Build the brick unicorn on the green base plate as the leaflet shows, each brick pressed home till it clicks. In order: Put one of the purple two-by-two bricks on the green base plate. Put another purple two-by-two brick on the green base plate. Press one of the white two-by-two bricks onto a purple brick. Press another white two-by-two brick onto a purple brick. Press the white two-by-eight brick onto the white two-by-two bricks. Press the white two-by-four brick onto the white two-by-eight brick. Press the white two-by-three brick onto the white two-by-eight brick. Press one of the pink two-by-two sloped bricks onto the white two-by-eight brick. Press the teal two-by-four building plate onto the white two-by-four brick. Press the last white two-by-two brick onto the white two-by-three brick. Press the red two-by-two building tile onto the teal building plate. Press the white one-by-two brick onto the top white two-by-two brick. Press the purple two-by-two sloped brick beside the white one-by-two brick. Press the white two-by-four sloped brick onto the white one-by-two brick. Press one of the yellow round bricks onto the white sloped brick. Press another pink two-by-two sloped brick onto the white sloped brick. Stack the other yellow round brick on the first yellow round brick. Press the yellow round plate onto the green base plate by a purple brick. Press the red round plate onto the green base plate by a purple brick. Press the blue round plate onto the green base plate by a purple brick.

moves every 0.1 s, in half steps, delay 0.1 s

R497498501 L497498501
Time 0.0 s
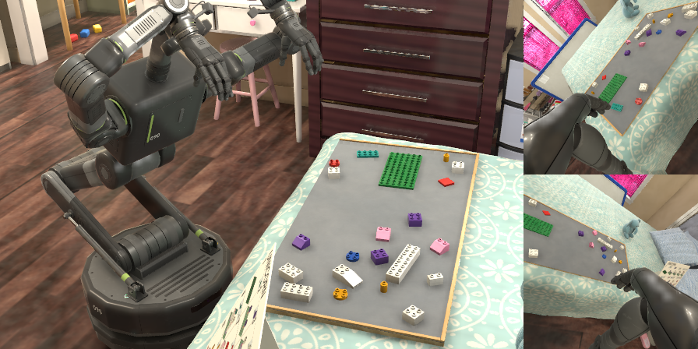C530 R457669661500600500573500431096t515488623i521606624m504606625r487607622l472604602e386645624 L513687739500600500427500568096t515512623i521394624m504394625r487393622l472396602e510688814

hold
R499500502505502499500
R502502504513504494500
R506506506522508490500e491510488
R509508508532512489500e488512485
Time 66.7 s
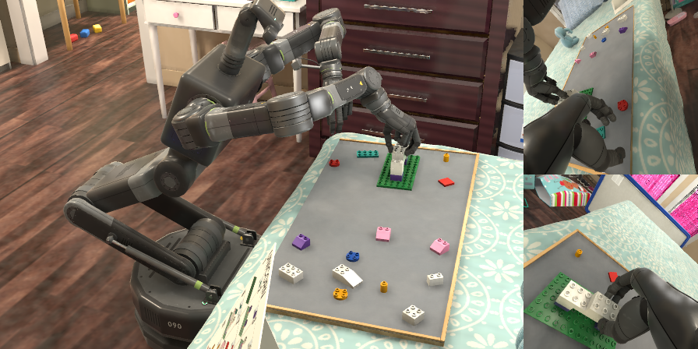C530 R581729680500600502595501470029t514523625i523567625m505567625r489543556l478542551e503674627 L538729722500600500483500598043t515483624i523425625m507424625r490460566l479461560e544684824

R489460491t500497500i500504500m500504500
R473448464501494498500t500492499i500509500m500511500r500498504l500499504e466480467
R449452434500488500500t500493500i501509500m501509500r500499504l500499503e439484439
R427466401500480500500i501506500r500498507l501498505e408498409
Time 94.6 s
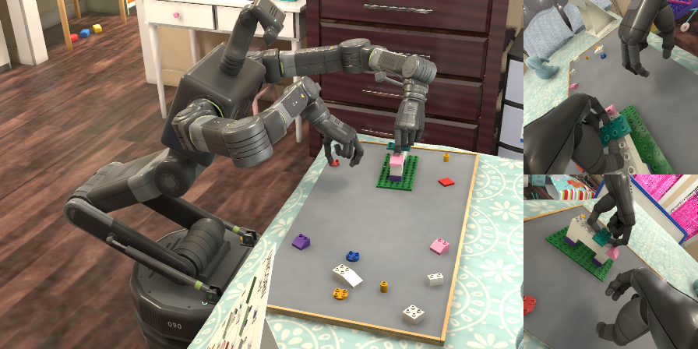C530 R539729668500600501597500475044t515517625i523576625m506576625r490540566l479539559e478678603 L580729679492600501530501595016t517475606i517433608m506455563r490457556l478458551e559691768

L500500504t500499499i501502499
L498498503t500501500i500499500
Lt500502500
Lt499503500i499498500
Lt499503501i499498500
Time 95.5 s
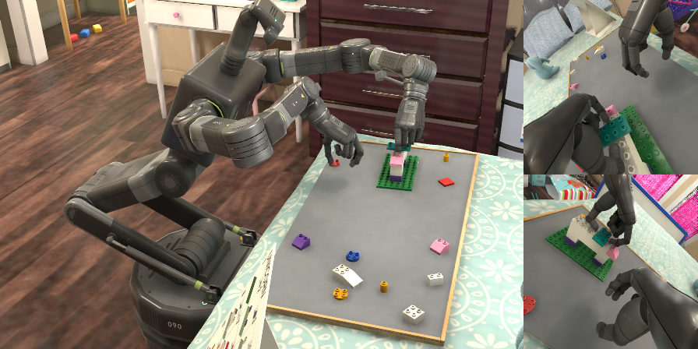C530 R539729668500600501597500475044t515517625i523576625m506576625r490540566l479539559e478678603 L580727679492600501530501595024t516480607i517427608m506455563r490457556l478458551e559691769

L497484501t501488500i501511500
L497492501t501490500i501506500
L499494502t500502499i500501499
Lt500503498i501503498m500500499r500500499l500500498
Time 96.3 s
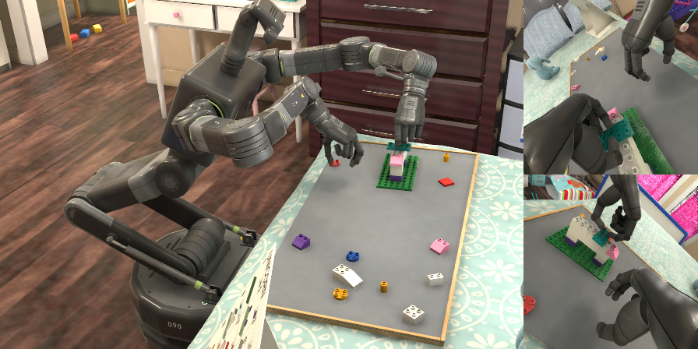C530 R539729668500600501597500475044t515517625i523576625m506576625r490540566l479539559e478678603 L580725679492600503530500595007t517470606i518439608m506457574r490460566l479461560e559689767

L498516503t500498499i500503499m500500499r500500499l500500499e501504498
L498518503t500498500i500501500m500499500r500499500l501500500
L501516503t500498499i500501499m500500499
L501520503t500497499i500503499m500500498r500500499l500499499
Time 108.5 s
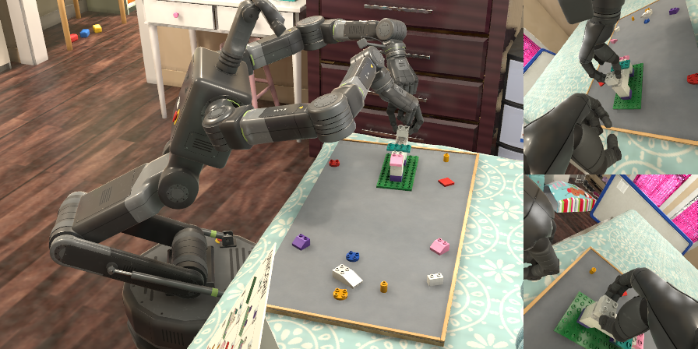C530 R585720695499600501596501472025t515528624i523568625m508568625r490543556l478542551e528678628 L585719732492600498471500596003t518466606i518439608m507457574r490460566l478461560e528685808

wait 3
R498498499
R497498498
hold
hold
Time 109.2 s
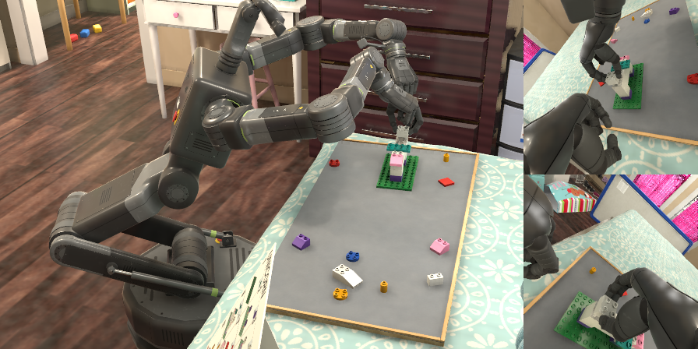C530 R585721694499600501596501472025t515528624i523568625m508568625r490543556l478542551e528678628 L586719732492600498471500596003t518466606i518439608m507457574r490460566l478461560e528685808

hold
R496502502497500498500
R493508503495500497500
R493510503
R497508501
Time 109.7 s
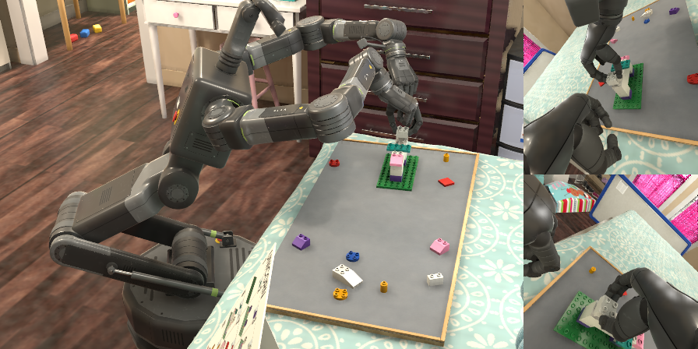C530 R584721694500600500596500472025t515528624i523568625m508568625r490543556l478542551e528678628 L586719732492600498471500596003t518466606i518439608m507457574r490460566l478461560e528685808

R501504498i499481494m497477490
hold
R502498501
R500500504
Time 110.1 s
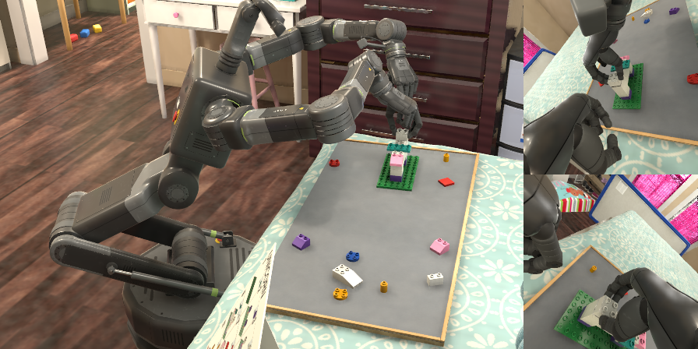C530 R584723694501600499596499472025t515528624i524568625m504568625r490543556l478542551e528679628 L586719732492600498471500596003t518466606i518439608m507457574r490460566l478461560e528685808

R496500507m501479491
R492500505
R490500501
R493500496
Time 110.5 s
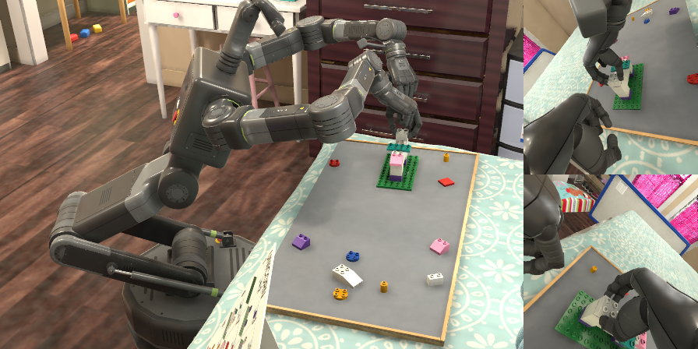C530 R584723695501600499596499472025t515528624i524568625m504568625r490543556l478542551e528679629 L586719732492600498471500596003t518466606i518439608m507457574r490460566l478461560e528685808

R497500493t504539482m500478490
R501500494
R501500498
R500504500
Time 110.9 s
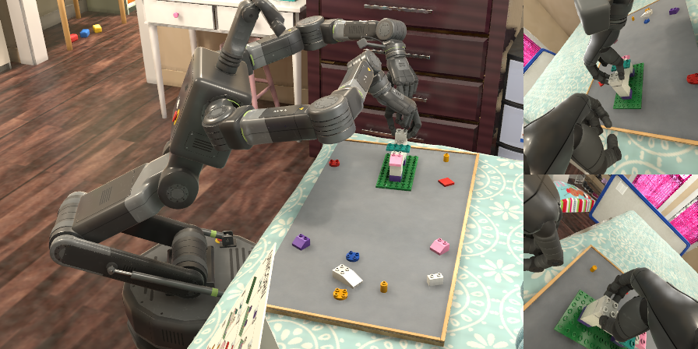C530 R584723694501600499596499473025t515528624i524568625m504568625r490543556l478542551e528679628 L585719732492600498471500596003t518466606i518439608m507457574r490460566l478461560e528685808

R499508502
R499514502
R499518502
R499520502
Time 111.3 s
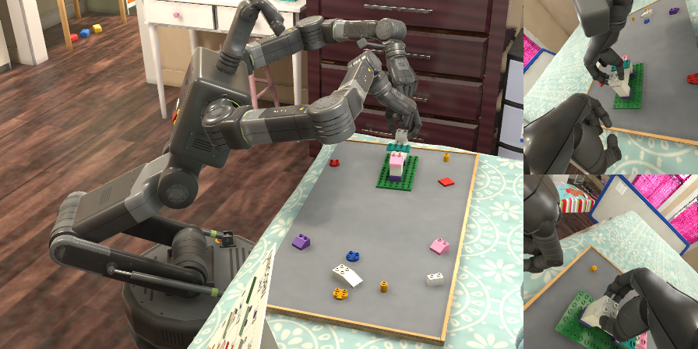C530 R584723694501600499596499472025t514528624i524568625m503567625r490543556l478542551e528679628 L585719732492600498471500596003t518466606i518439608m507457574r490460566l478461560e528685808

R497516501499500502500
hold
hold
R497510501
R497502501t503531488i498485496m502483493
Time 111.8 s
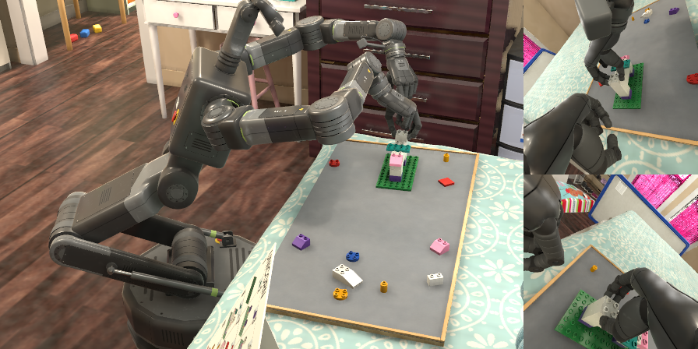C530 R584724694501600499596498472025t514528624i524568625m503567625r490543556l478542551e528680628 L585719732492600498471500596003t518466606i518439608m507457574r490460566l478461560e528685808

R497500501t501511497i499495499m501494498
R497498501t500499500i500501500m499500500
R497498501t500499500m499501500
R497494501t500499500i501502500m499502500
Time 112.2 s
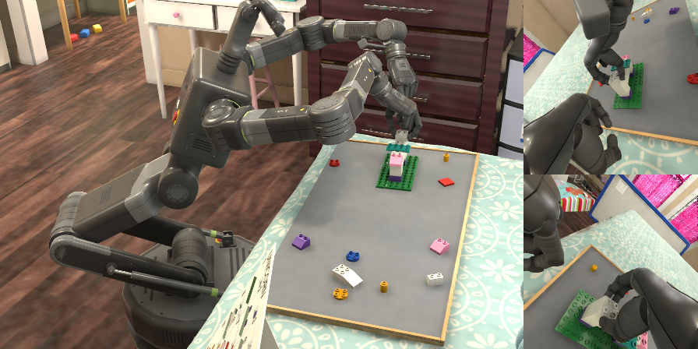C530 R584724694501600499596499472027t514526624i523569625m504568625r490543556l478542551e528679628 L586719732492600498471500596003t518466606i518439608m507457574r490460566l478461560e528685808

R497478501t500499500i500502500m499502500e499486506
R503458499t500494500i500506500m500506500r500499501l500499501
R516444496500492500500t501491500i500508500m501507500r500500503l500499504
R535448489500482500500t501494500i500505500m502505500r500499504l500499503
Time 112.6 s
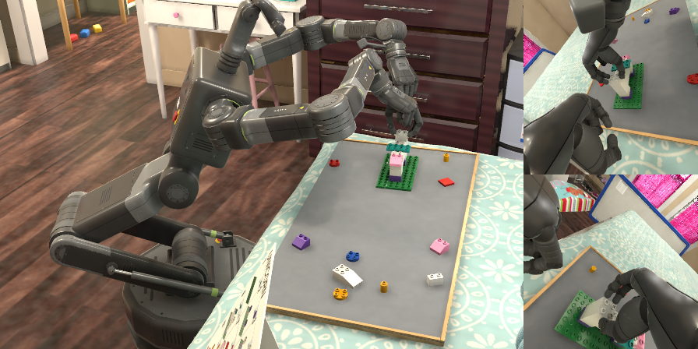C530 R584720694500600499596499472034t514523624i524572625m503572625r490543556l478541551e528677629 L586718732492600498471500596003t518466606i518439608m507457574r490460566l478461560e528684808

R565466479500466500500i500501500m502501500r500497505l501499505
R586488471500452500500i500498500r500498506l501499504
R595520467502442501500m501499500l501499504e504540486
R590544468503438499500m501500500r500501503l500500502e511548493
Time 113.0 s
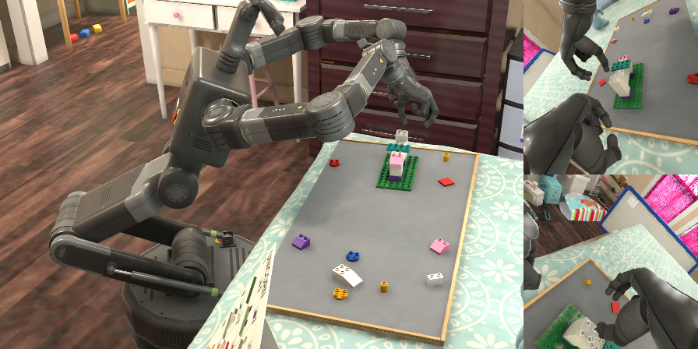C530 R595714691500600499600500491044t515517624i524576625m505576625r490540562l479540557e527678628 L586719732492600498471500596003t518466606i518439608m507457574r490460566l478461560e528684808

R577560474501444498500r500500502l500500501e510552495
R559562480501456498500l500500501e516550505
R541552487501470498500e511542505
R524538491501482498500e510528506
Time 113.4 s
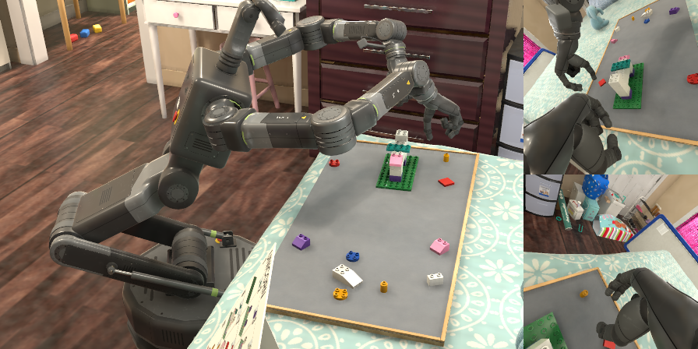C530 R610723686499600499596501527043t515517624i524575625m506576625r490540566l478539559e529686626 L586719732492600498471500596003t518466606i518439608m507457574r490460566l478461560e528685808

R509520496
R503508499
hold
hold
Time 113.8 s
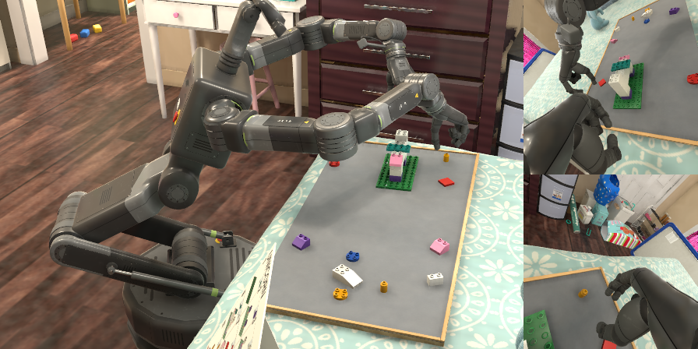C530 R614729685500600500594500534043t515517624i524575625m506576625r490540566l478539560e530689627 L586719732492600498471500596003t518466606i518439608m507457574r490460566l478461560e528685808

R497498501500498500500
Rt500501500
hold
hold
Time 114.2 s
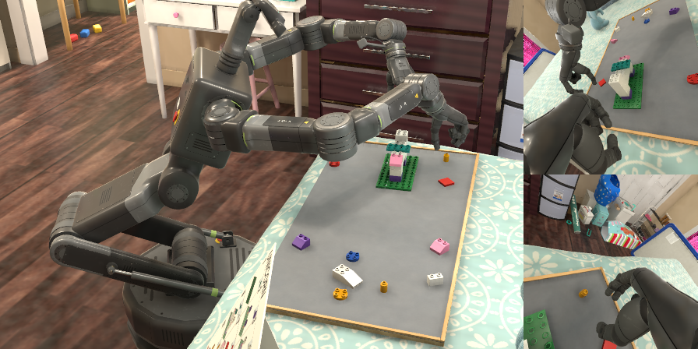C530 R614729685500600500594500535043t515517624i524575625m506576625r490540566l478539560e530690627 L586719732492600498471500596003t518466606i518439608m507457574r490460566l478461560e528685808

Rt500499501i500502501m500499500
Rt500493501i498509502m499491497
Rt500482501i495520501m499475480
Rt500475499i493524499m500470459
Rt500477498i494520497m500479460
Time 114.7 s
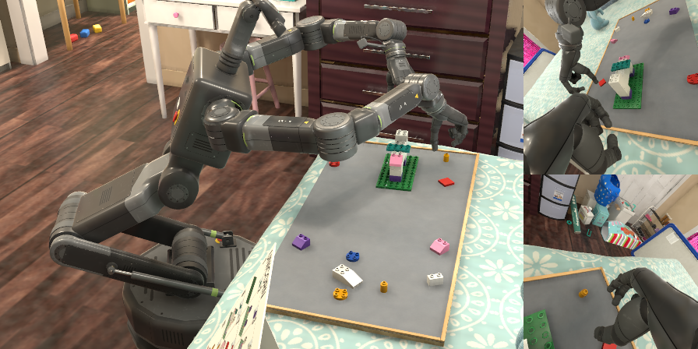C530 R614729685500600500594500535053t515506626i521591627m506557612r490540566l478539560e530690627 L586719732492600498471500596003t518466606i518439608m507457574r490460566l478461560e528685808

Rm500493472
Ri498504499m501499489
Rm501500495
hold
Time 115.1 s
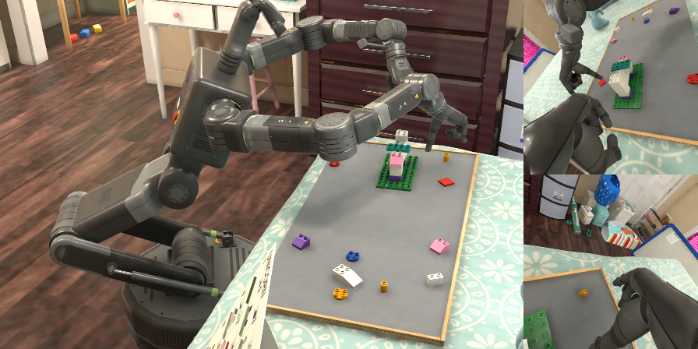C530 R614729685500600500594500535071t515488623i516605624m506543576r490540566l478539560e530690627 L586719732492600498471500596003t518466606i518439608m507457574r490460566l478461560e528685808

R498498499t501509501i500497501
R497500493t501514502i500491502m500500499
R495504485t500515500i499486502
R494508475t500512494i500486497
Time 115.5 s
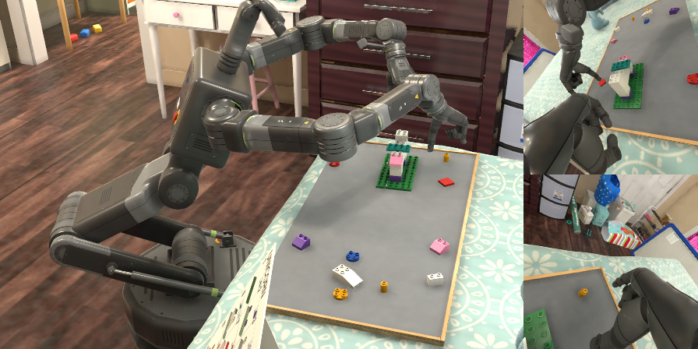C530 R614729684500600500594500535058t516498624i515599625m507543575r490540566l478539560e530690626 L586719732492600498471500596003t518466606i518439608m507457574r490460566l478461560e528685808

R493514465t500512486i500489492
R493520454t500511484i500490486
R492526448t500505490i501490485
R492530444t500505494i500496492
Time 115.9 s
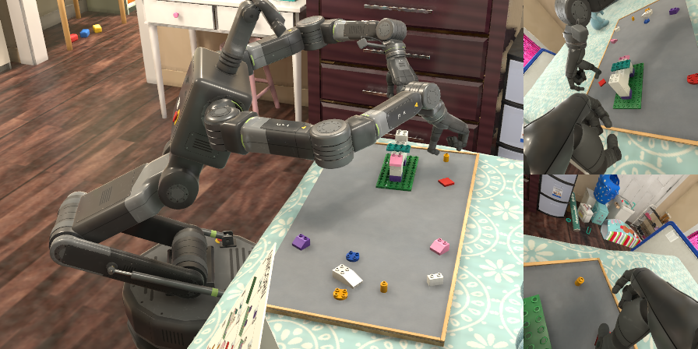C530 R613733677500600500594500535033t516514610i515581614m506543574r490540566l478539560e527692622 L586719732492600498471500596003t518466606i518439608m507457574r490460566l478461560e528685808

R490534447i501497496
R491536453t500503500i500498500
R493536465t500500499i500500499e486514484
R496532479i500499499
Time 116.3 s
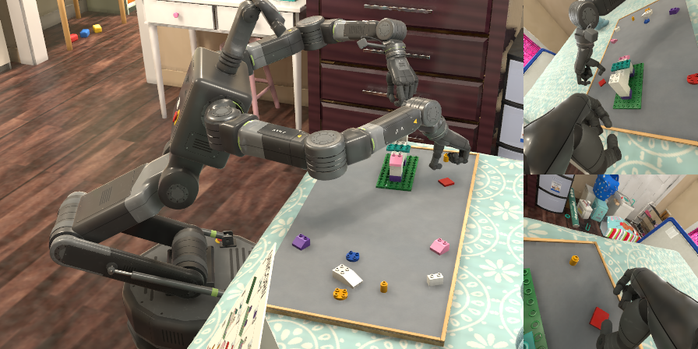C530 R612740667500600500594500535027t516518607i516577608m506543574r490540566l478539560e523696616 L586719732492600498471500596003t518466606i518439608m507457574r490460566l478461560e528685808

R495526490t500500499
R496522495
R498514499
hold
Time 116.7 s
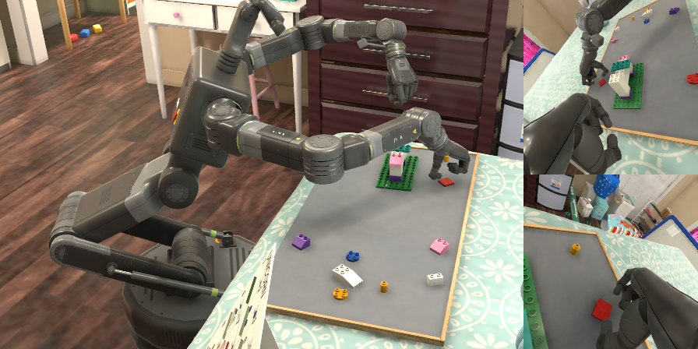C530 R611745665500600500594500535027t516518606i516576607m506543574r490540566l478539560e521698614 L586719732492600498471500596003t518466606i518439608m507457574r490460566l478461560e528684808

hold
hold
hold
R496508502500498500500
R493520503500496500500
